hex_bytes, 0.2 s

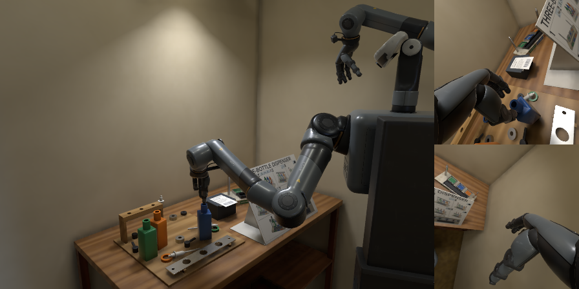R 540 12 1251, 36 92 -18, -11 23 97, 96, tips 17 -13 122, 29 106 123, 6 107 125, -18 107 121. L -55 464 1104, 1 100 0, 8 -1 -100, 39, tips 17 -19 124, 26 -74 125, 6 -74 125, -13 -40 66. Base. Camera 653, 0 23 97, 100 1 0

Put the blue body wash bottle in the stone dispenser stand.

8008008008008008000008008008008008008008008008008008008007FF8028728007FF81C982800800800800800800800800800800800800800800800
